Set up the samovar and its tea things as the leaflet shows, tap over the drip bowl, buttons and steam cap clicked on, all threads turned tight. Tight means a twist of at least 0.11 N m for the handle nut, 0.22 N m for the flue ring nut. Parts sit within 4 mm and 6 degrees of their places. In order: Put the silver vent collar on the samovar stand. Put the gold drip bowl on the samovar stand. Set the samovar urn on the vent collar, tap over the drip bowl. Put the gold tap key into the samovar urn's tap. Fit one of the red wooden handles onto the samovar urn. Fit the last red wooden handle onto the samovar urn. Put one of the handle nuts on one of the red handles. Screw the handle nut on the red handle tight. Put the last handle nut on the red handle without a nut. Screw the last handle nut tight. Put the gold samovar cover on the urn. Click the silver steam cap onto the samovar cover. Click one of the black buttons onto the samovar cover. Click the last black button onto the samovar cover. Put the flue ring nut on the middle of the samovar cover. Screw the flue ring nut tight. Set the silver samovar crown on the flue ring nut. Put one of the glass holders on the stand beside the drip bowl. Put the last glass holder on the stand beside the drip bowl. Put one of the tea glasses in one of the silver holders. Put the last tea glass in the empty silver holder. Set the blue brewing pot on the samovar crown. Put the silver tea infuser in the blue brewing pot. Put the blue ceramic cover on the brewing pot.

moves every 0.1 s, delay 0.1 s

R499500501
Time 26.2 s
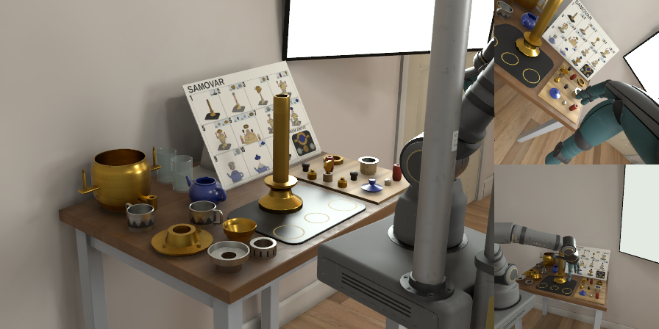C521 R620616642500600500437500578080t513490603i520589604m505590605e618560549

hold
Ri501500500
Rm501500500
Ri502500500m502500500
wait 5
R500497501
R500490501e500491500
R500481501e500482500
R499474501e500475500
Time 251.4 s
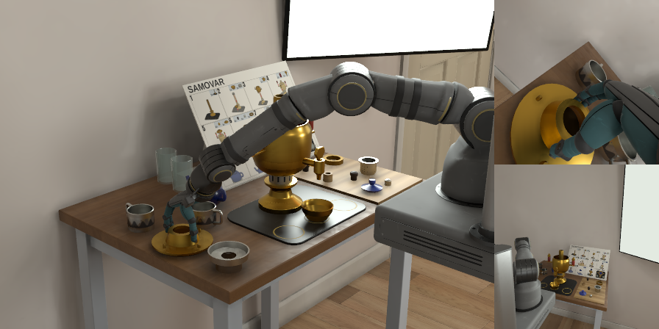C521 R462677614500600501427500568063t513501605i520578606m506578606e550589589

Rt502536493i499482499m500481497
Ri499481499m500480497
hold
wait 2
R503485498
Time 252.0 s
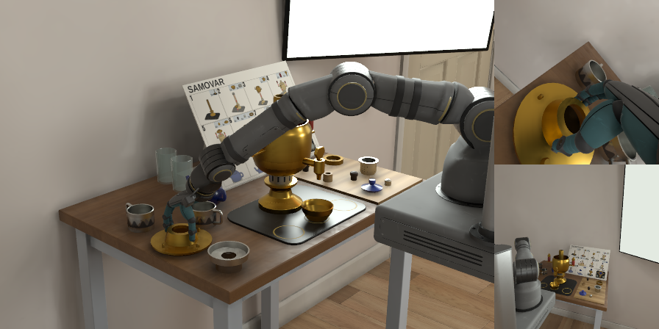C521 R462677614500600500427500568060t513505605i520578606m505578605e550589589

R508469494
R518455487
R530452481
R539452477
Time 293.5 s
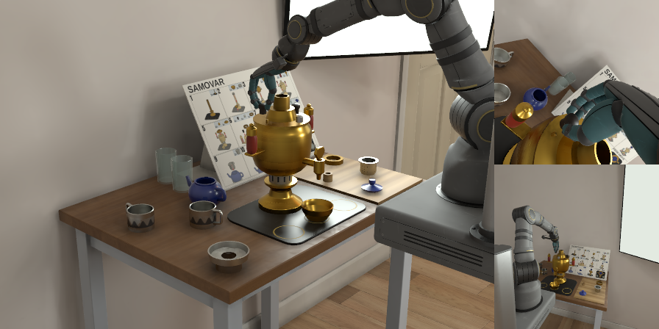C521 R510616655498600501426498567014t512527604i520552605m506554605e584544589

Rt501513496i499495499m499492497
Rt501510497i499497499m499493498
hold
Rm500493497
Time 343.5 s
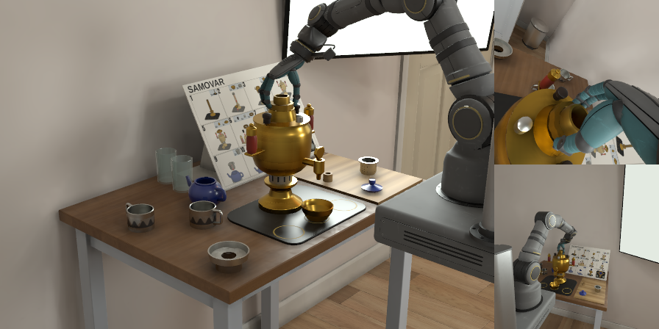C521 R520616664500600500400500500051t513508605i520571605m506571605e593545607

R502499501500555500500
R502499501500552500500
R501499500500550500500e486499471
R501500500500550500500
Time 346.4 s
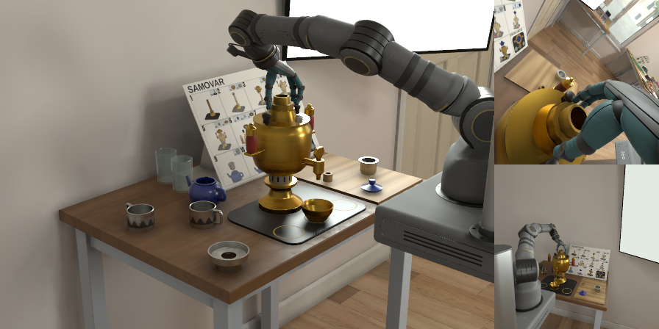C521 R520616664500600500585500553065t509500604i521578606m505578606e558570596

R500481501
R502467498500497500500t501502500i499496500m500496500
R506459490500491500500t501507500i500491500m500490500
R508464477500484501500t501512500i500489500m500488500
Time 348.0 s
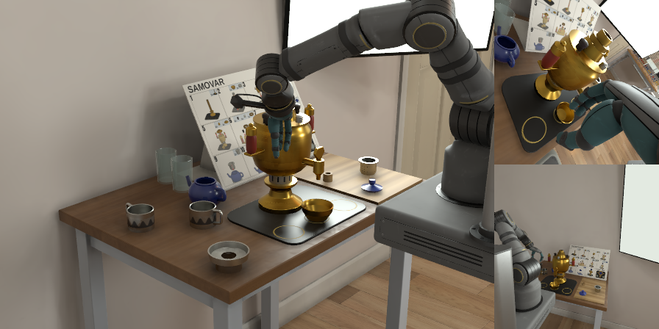C521 R515633612500600498526502597037t513515605i520564606m505564606e578554561

R478543458499481501500
R476543459499481500500
R474543460499481500500
R472543462499481501500
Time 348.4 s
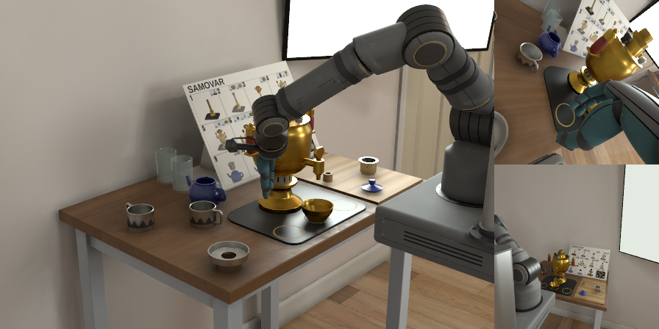C521 R507649596500600498502502600037t513515605i520564606m505564606e573562554

R468541464499480501500
R468537469499480501500
R472530478499481500500
R479521487499485500500
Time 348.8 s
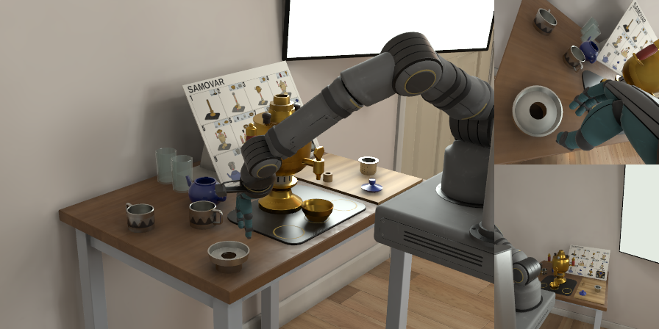C521 R497663584501600497481503598037t513515605i520564606m505564606e569570551

R488510496499491501500
R495503499
hold
hold
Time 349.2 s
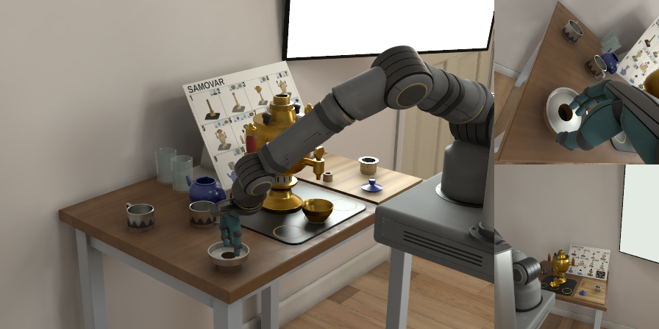C521 R492669580501600497467504594037t513515605i520564606m505564606e566574551

hold
hold
R500500502
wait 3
R500509501
R500518501
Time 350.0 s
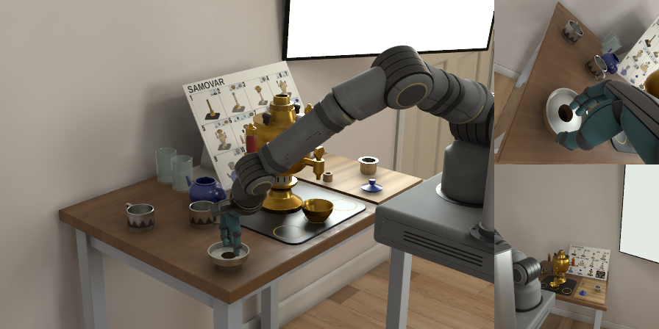C521 R492669580501600496467504594037t513515605i520564606m505564606e565575551

R500523501
R500519501
R500512500500500500500
hold
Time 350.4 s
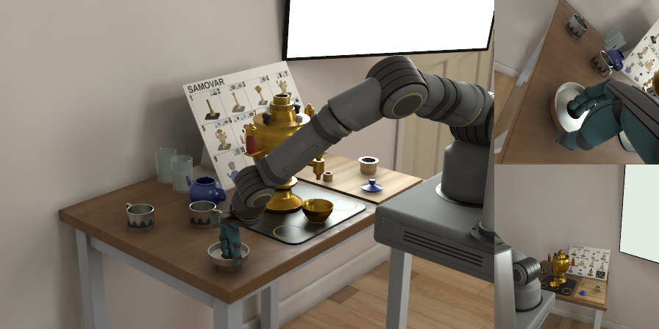C521 R491676580501600497467504594037t513515605i520564606m505564606e563580550

hold
Rt500503500i500496500m500497500
Rt500508500i500490500m500491500
Rt500512500i500487500m500487500
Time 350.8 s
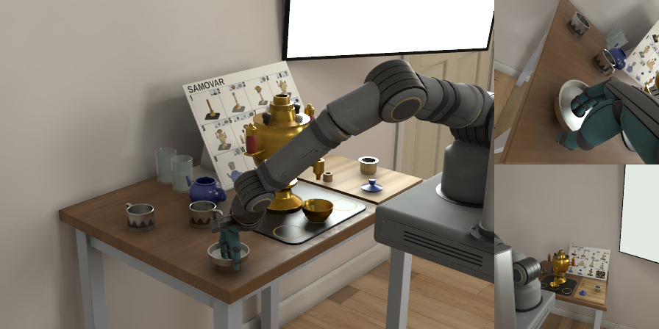C521 R491677580501600497467503594036t513515605i520564606m505563606e563580550

Rt500512500i500493500
Rt500501499i500497499m500499499
Rt501508497i499496498m500498497
Rt501514495i499492497m500495496
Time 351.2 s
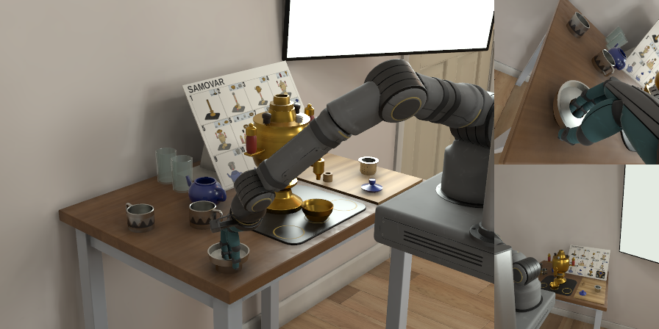C521 R491677580501600497467503594024t513520606i520556606m505556607e563580550

Rt502518495i499491498m500493497
Ri499492498
Ri499492498m499493498
hold
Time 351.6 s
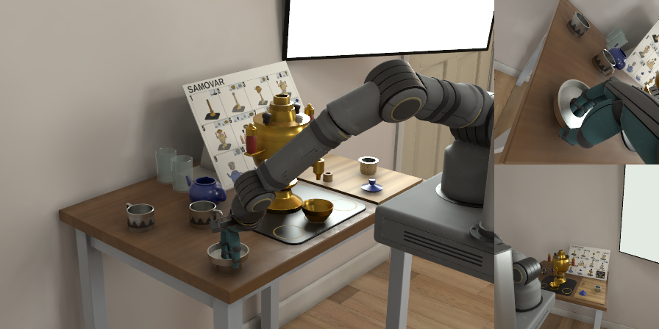C521 R492677580501600497467503594022t513521604i520555606m506556605e563580550

hold
R501494501505499501500
R501485501509498503500
R499466502508493503500
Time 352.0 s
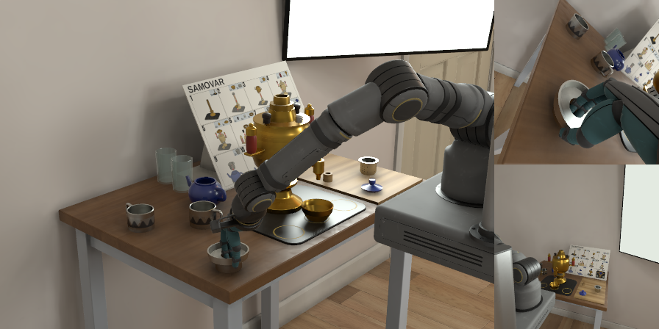C521 R492676580500600500466500594022t513521604i520555606m506556605e564580549

R497449505504488502500
R496439512501484500500
R496438519500483500500
R497440526500482500500
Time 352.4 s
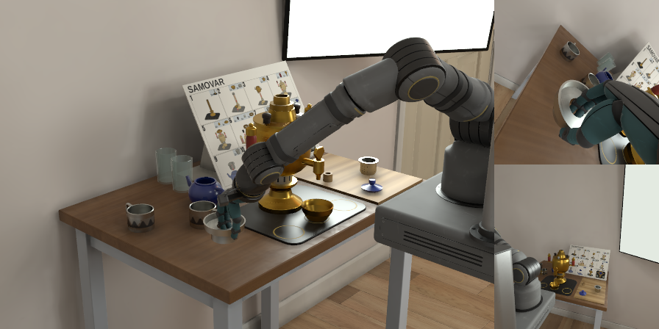C521 R490658583497600505452494588021t513521604i520555606m506556605e570570549

R498443532500482500500
R500447537500483500500
R502450541500483500500
R505453545500483500500
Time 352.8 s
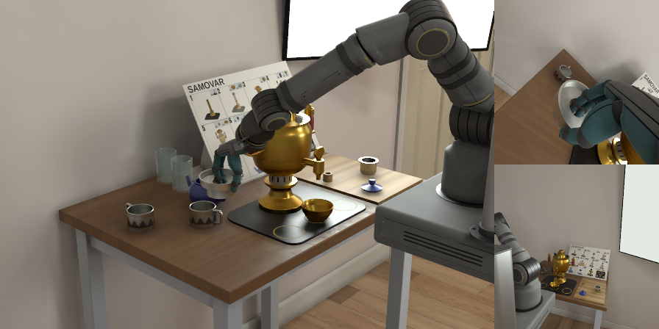C521 R490638594496600504434494575021t513521604i520555606m506556605e577555560

R508455547500483501500
R511458550500483501500
R513461551500483500500
R516463553500483500500
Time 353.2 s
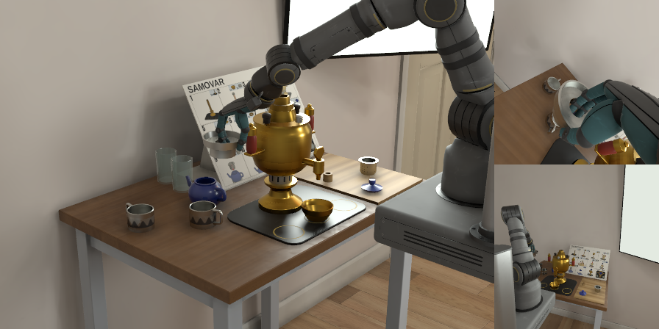C521 R493620614495600503418494556021t513521604i520555606m506556605e588543580

R519464553500483500500
R522467554500483501500
R524469554501483501500
R527473554501483500500
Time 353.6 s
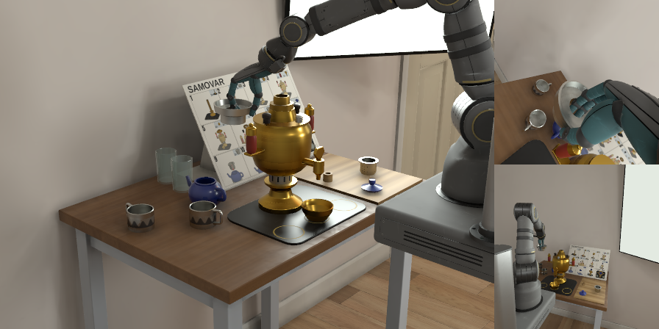C521 R500608633494600502408494538021t513521604i520555606m506556605e595540591

R529475554500482500500
R533479553500481500500
R536482551500481501500
R541488548500481501500
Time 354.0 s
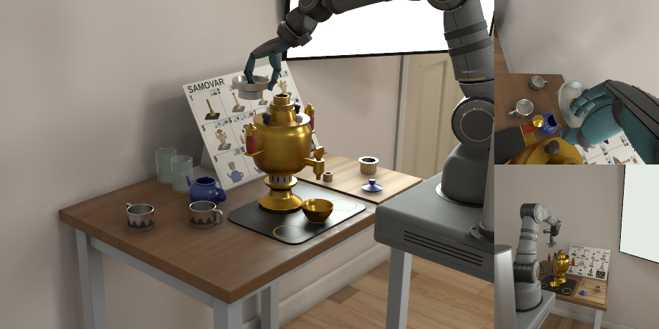C521 R510600650494600501402494519021t513521604i520555606m506556605e597540596

R543496543500480500500
R537506532500481500500
R527513519500484500500
R515512508500490500500
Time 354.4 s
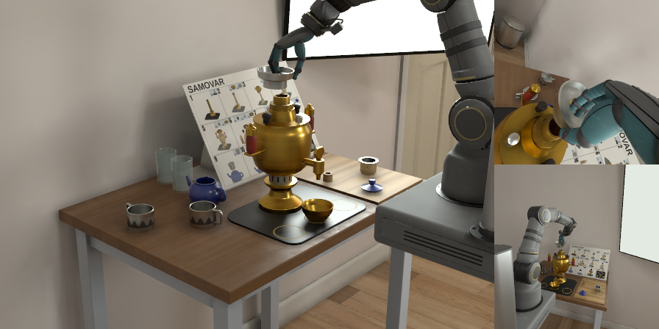C521 R524600664493600499400493494021t513521604i520555606m506556605e596543604

R506506503500495500500
hold
R500500500
hold
hold
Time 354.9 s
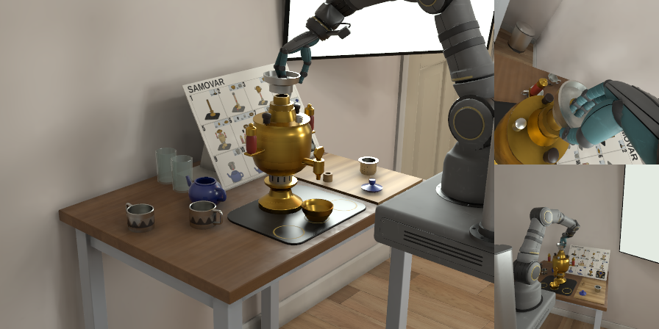C521 R527602665493600499401493488021t513521604i520555606m506556605e595544607

R500500500500500498500
R500502500500500497500
R500503500500500496500
R500504500
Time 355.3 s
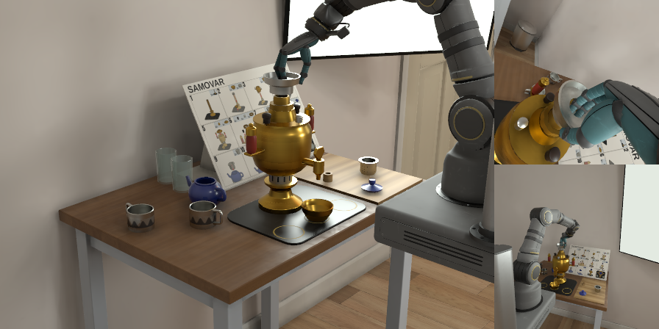C521 R527603665496600499401496488021t513521604i520555606m506556605e595544607

R500507500
R500511500
R500514500501500500500
R501513501
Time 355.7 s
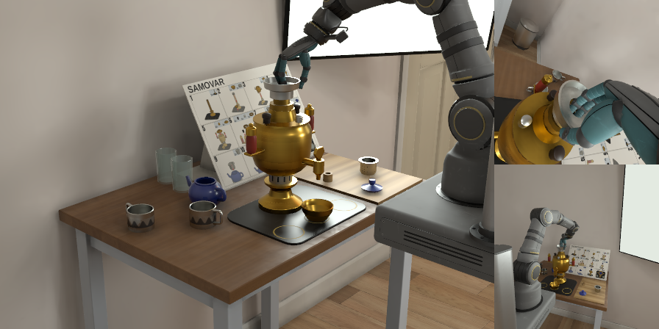C521 R527607665497600499401497488021t513521604i520555606m506556605e594544607

R501509501
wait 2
R500500500
hold
Rt501512497i499494498m499494498
Rt500504499i500498499m500498499
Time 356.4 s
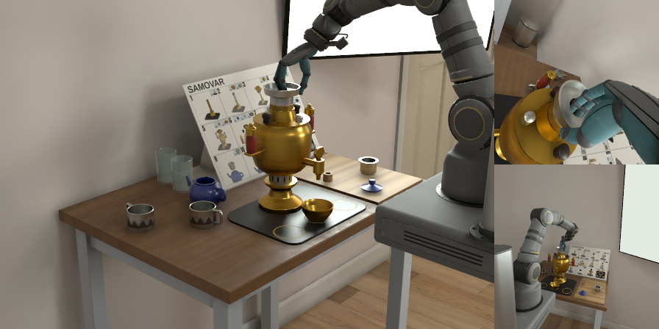C521 R527609665497600500401497488022t513521604i520556605m505556605e594544607

Rt500499500i500501500m500501500
Rt500499500i500501500m500502500
Rt500498500i500502500m500502500
Rt500498500i500502500m500503500
Rt500495500i500507500m500505500
Rt500496500i500506500
Rt500498500i500504500
hold
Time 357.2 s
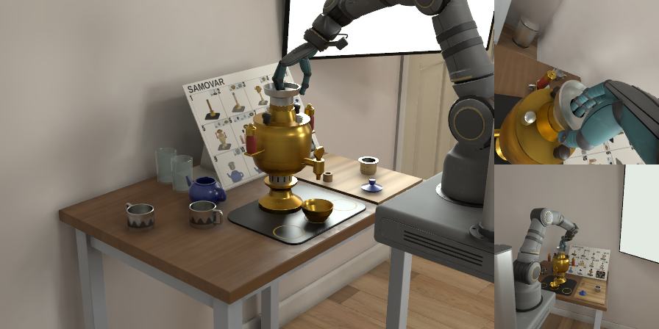C521 R527609665497600500401497488034t513516604i520563606m506562605e594544607

R500498501i500499500
R500486501
R500473501
R500463500
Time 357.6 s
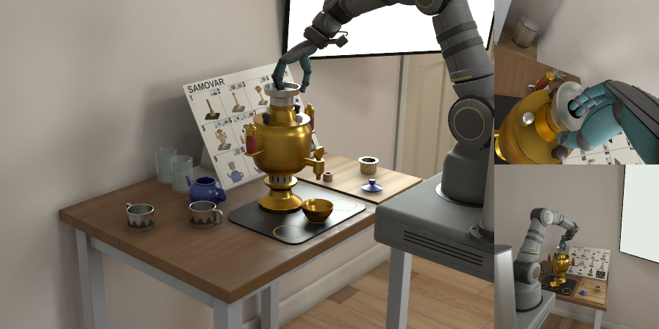C521 R527607665497600500401497488034t513516604i520563606m506563605e594544607

R500462500
R500474500
hold
hold
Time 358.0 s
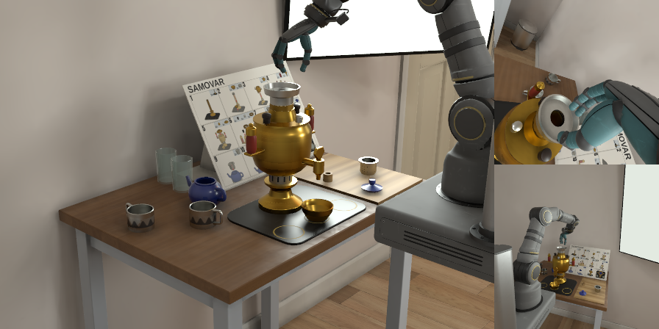C521 R527595665497600500401497488034t513516604i520562606m506563605e595543606

hold
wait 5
B501502500
B502509500
B505518500
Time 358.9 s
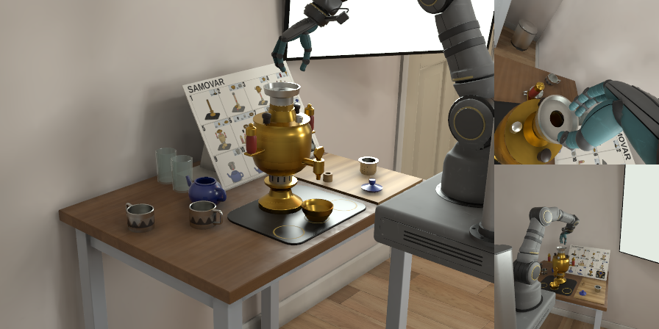C521 R526595665497600499401497488034t513516604i520562606m506563605e595543606

B508528500
R498501499 B511538500
B513546500
B515553501
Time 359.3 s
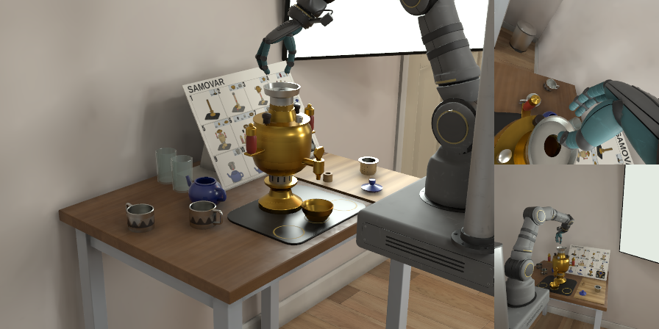C521 R512595657497600499401497488034t513516604i520562606m506563605e581543597

B516558501
B518563500
B519566500
B519568500
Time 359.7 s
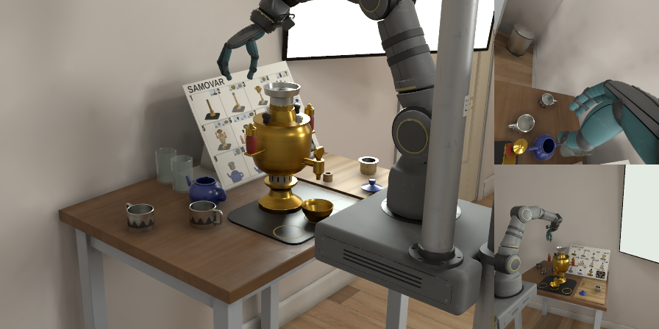C521 R492595644497600500401497488034t513516604i520562606m506563605e564543587

B519568500
B519566500
B518562501
B516558501
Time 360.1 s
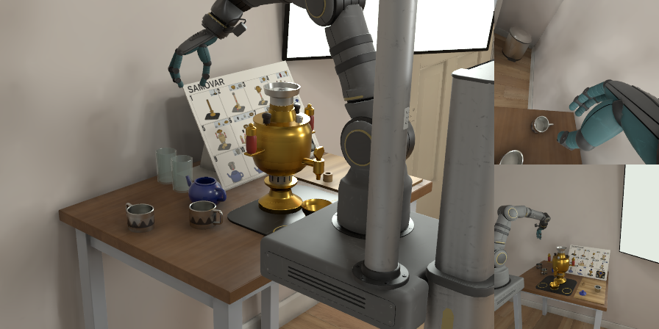C521 R463595627497600500401497488034t513516604i520562606m506563605e533543568

B515552500
B513545500
B510536500
B507527500
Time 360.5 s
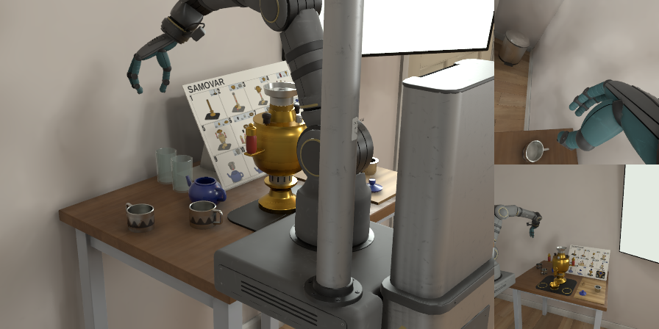C521 R446595617497600500401497487034t513516604i520562606m506563605e516543558

B505518500
hold
hold
hold
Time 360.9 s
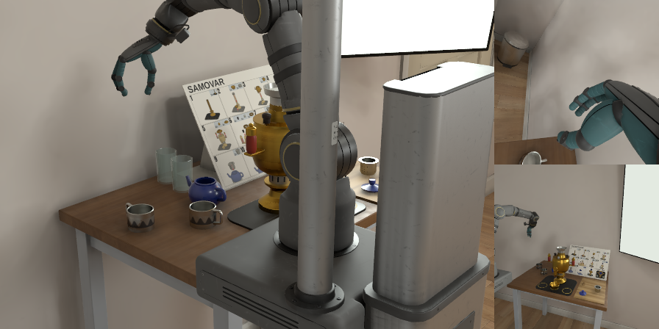C521 R442595614497600500401497487034t513516604i520562606m506563605e511543555

hold
hold
R499498504500505500500t500495500i500505500m500505500
R499496508500511500500t500490500i500511500m500511500
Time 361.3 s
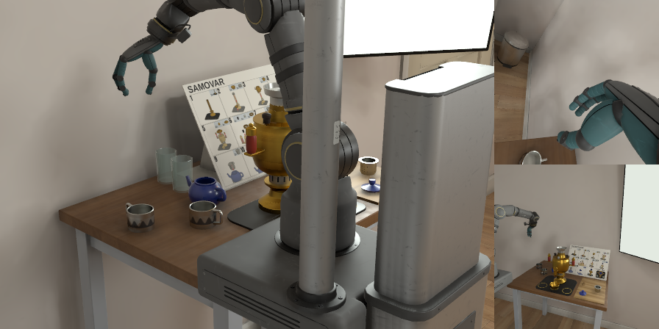C521 R442595615497600500401497489035t513515604i520563606m506564605e512543555

R498500513500517500500t500484500i500516500m500515500
R497506517500519500500t500482500i500518500m500518500
R499513521500521500500t500486500i500514500m500514500
R501518522500521500500
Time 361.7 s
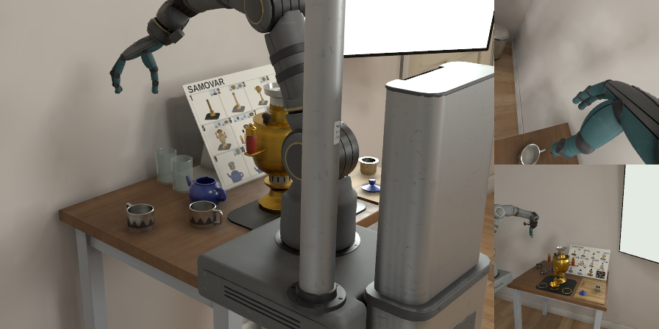C521 R441596619497600500400497508069t512499605i520581606m506580606e511543555

R503523521500522500500t500497500
R504526519500521500500
R506528518501521499500
R507529518501521499500
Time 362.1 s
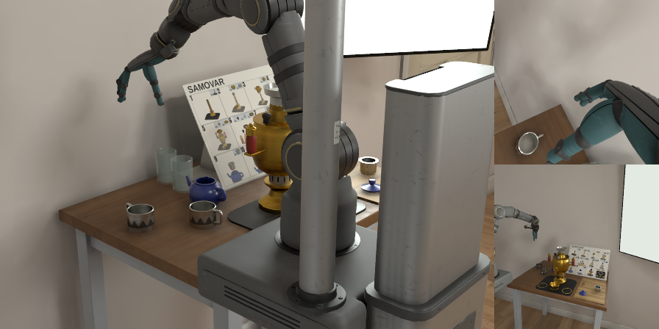C521 R442604627497600500406498535079t512493604i520585606m506586606e510544555

R508530517500522500500
R509530515500522500500
R510531514500522500500
R510532513501521499500
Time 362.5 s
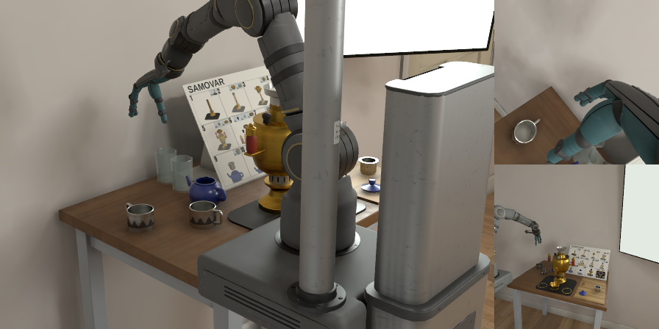C521 R446616633498600501420498560079t512493604i520585606m506586606e508545555

R511532513501521499500
R512532512500521500500
R513532511500521500500
R513532510500521500500
